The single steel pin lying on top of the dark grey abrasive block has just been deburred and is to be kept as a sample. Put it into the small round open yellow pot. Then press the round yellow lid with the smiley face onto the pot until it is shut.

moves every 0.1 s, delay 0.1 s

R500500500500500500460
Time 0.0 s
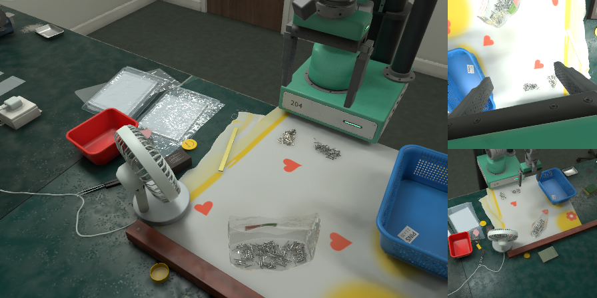C543 R543597388500600500417500556110e578525474

R495503502500498500460
R488509504500496500460
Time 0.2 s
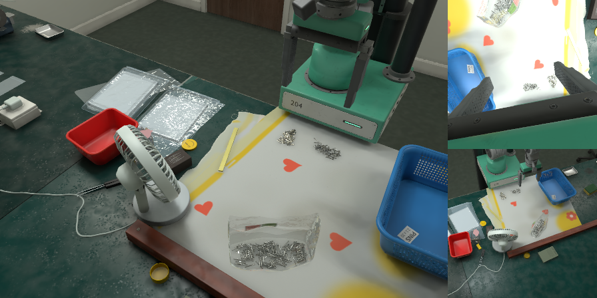C543 R543597388500600500417500556110e578525474

R477517508500491500500
R467525511500485500500
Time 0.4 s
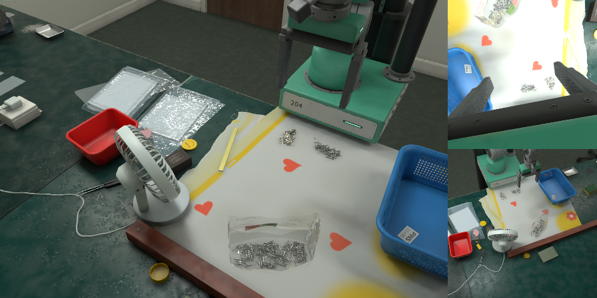C543 R541598389500600500416500554110e578525474

R459531515500478500460
R455534516500474501460
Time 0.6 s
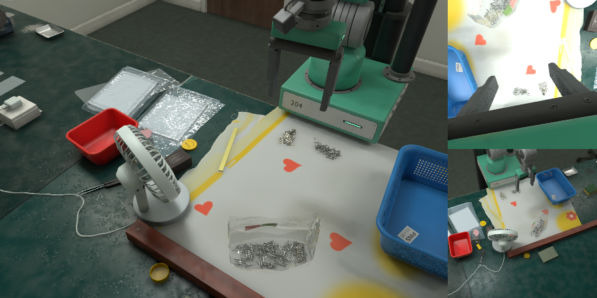C543 R533604391501600500410501543087e577525473

R455534516500471501460
R456533515500470501460
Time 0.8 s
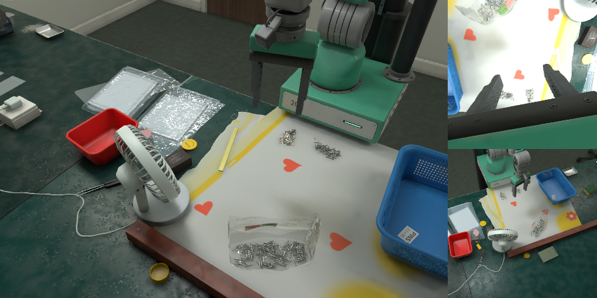C543 R525611394501600500404501527069e575526471

R457532515500469501460
R458531514500469501460
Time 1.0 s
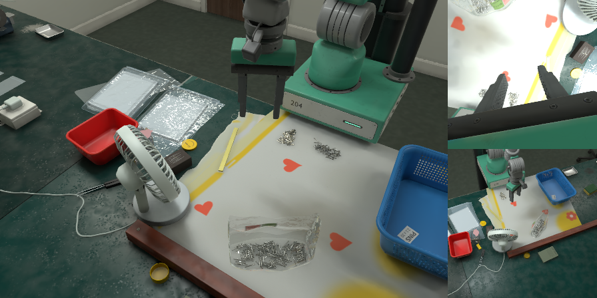C543 R516617397501600500400501507051e573526469

R460531514500468501463
R460530513500468501500
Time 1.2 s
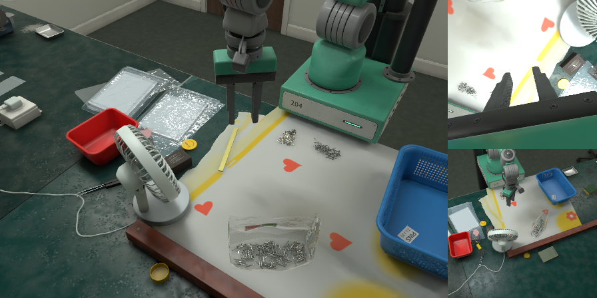C543 R508623400501600500401501486033e569527466

R460531514500469501500
R459532514500469501500
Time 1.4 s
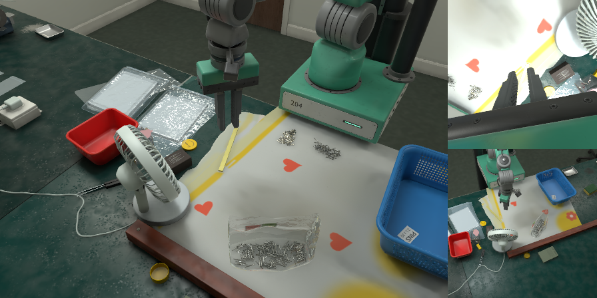C543 R501628402501600500406501466015e565529463

R457534515500469501500
R455535515500470501500
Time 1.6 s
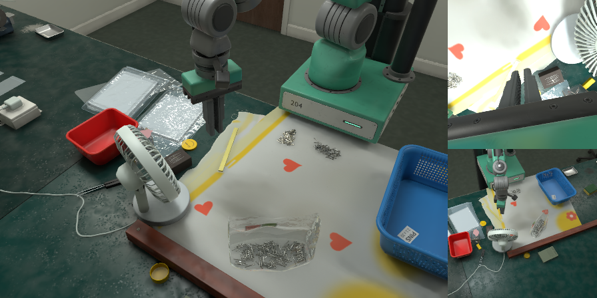C543 R493635405501600500415501447009e560531461

R456536515500473501500
R458534514500476501500
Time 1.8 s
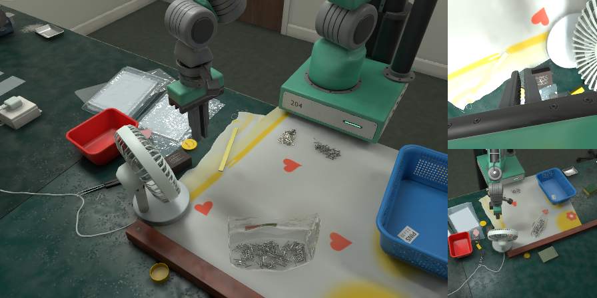C543 R484641408501600500427501432009e554534458

R466529511499482501500
R475522508500488501500
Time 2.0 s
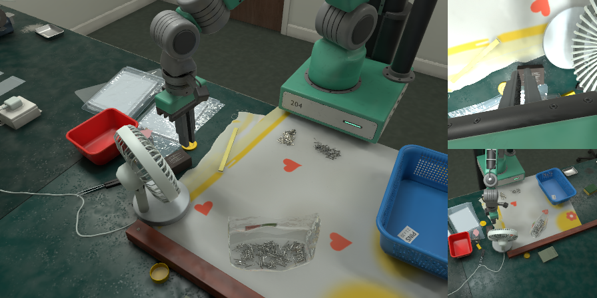C543 R477648411501600500438501422009e547537456

R486513504500494501500
R494506502
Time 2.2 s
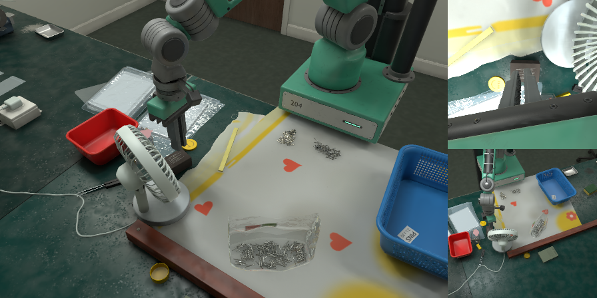C543 R473651412501600500442501418009e543540455

hold
hold
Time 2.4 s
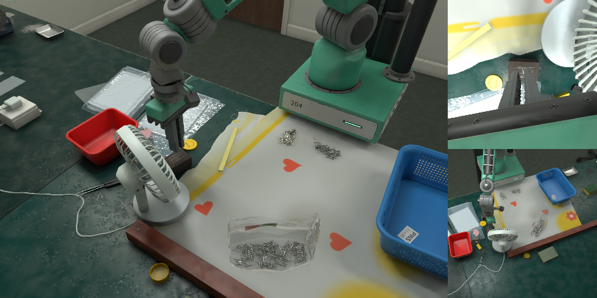C543 R472653412501600500444501417009e542541455

hold
R500509500500499501500
R500518500
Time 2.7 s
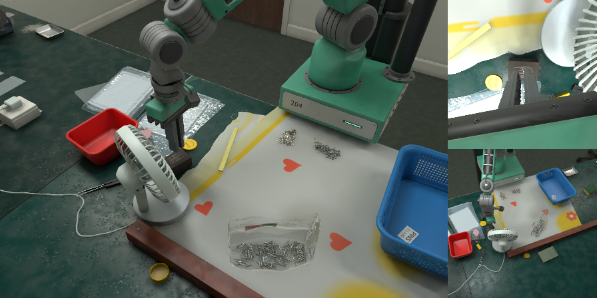C543 R472653412501600500444500417009e542541455

R501523500500498500500
R500520500
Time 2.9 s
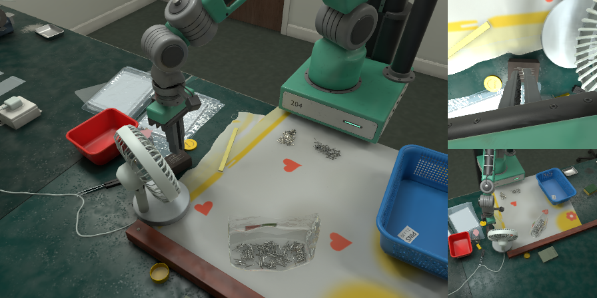C543 R472654412500600500445500417009e541542454

R500515500
R500510500
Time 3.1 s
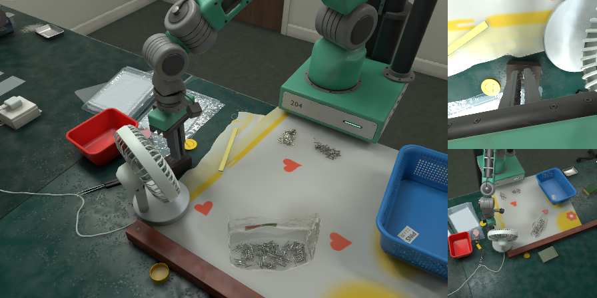C543 R472660412500600500446500416009e540543453

R500505500
hold
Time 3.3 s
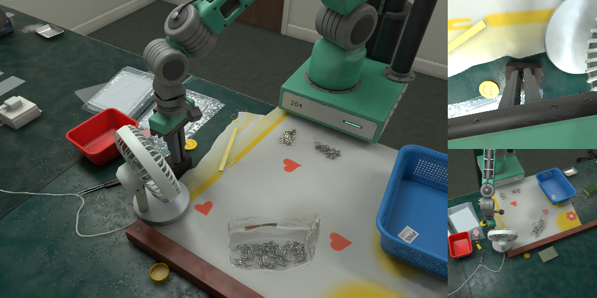C543 R472662412500600500446500416009e539544453

hold
R500500500500500500491
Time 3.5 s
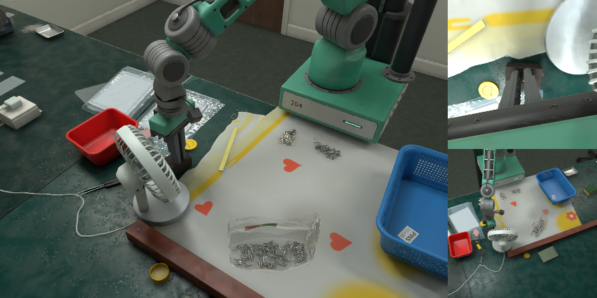C543 R472663412500600500446500416009e539544453

hold
hold
hold
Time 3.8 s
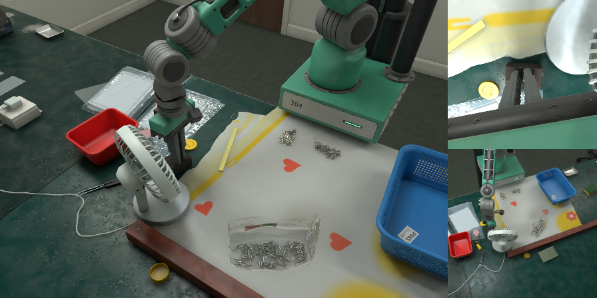C543 R472663412500600500446500416009e539544453

hold
hold
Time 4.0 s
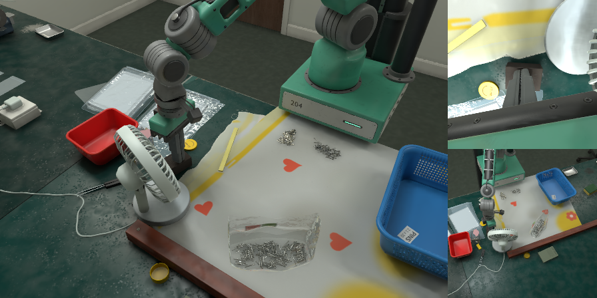C543 R472663412500600500446500416001e539544453

R500499500
R500493500
R500487500
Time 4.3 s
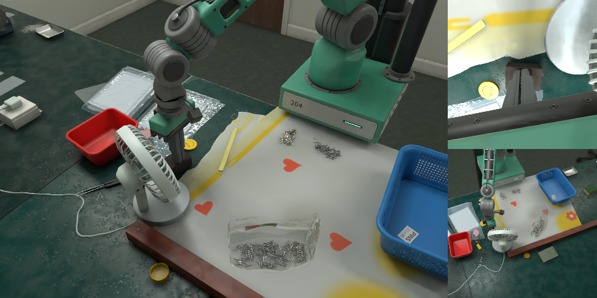C543 R472662412500600500446500416001e539544453

R500484500
R500486500
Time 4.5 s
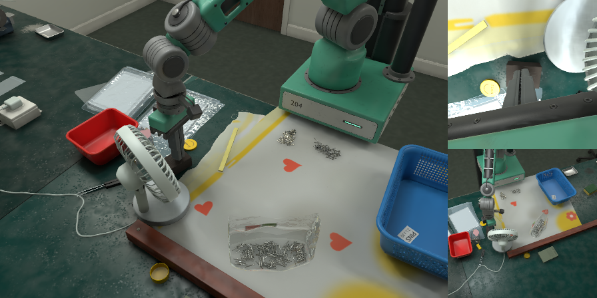C543 R472659412500600500446500416001e539543453

R500491500
hold
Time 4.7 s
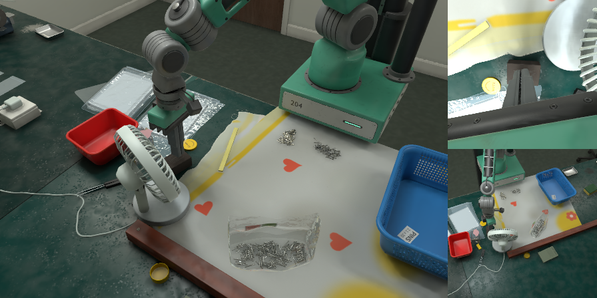C543 R472657412500600500446500416001e540542454

R500499500
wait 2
R504493494500503500500
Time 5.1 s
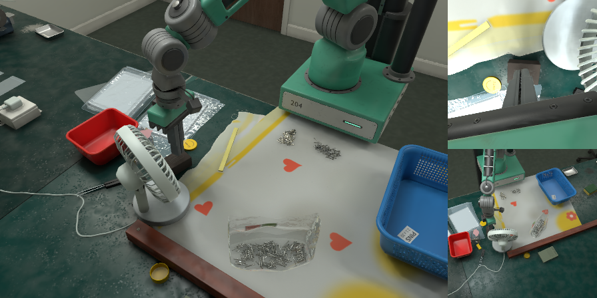C543 R472656412500600500446500416001e541542454

R509486485499506499500
R516478472499512499500
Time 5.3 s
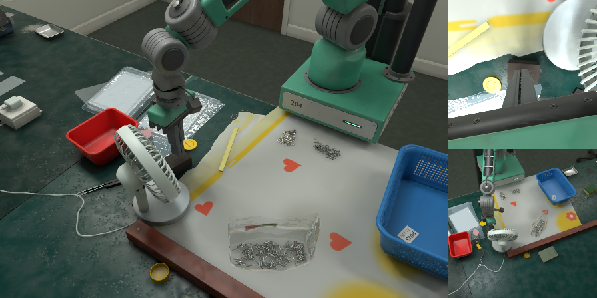C543 R472656412500600500445500417001e541542454

R522474461498517498500
R524473451498523498500
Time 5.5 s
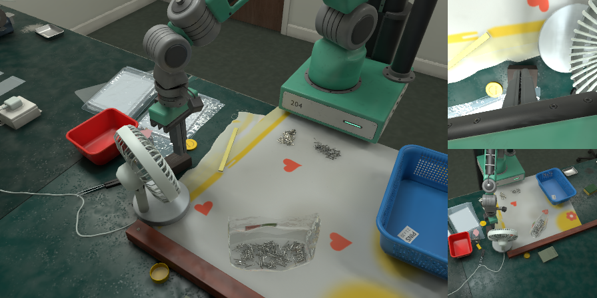C543 R475652407501600499440500420001e543541453

R524474447497527497500
R521478445497530497500
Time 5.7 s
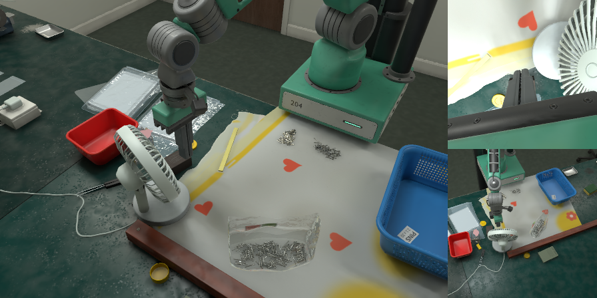C543 R480646398501600498429500430001e545540452

R519480443496532497500
R514485442496532498500
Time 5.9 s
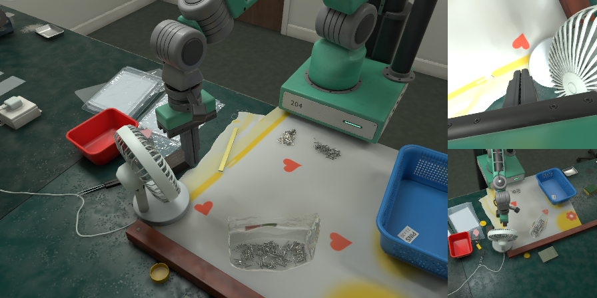C543 R484642388503600496417500445001e546540449

R508488442495532498500
R500493441495533499500
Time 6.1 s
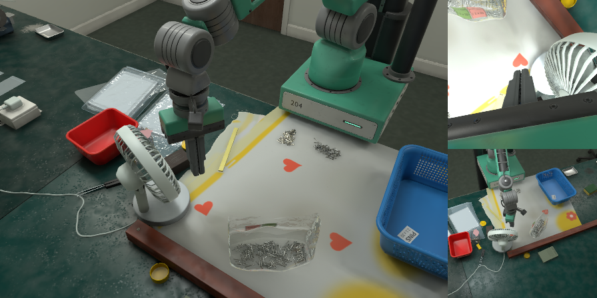C543 R487639377503600493407500464001e546541445

R492498441495533499500
R481505443495533500500
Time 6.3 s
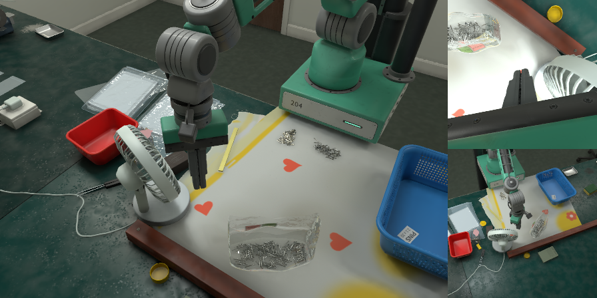C543 R488637369502600491402500479001e545544441

R471511447494532500500
R462519455495531501500
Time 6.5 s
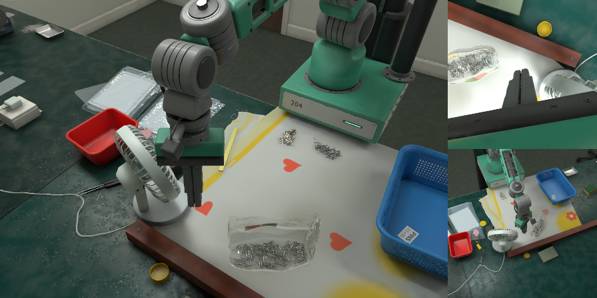C543 R485637355499599487400500506001e542550434

R457526462495529502500
R462536472496525502500
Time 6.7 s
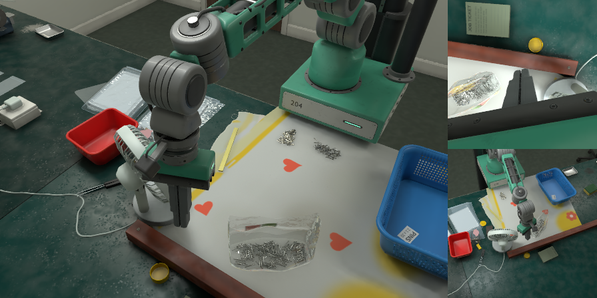C543 R479640345496599485404500527001e538559428

R471541482496520502500
R483539491497514502500
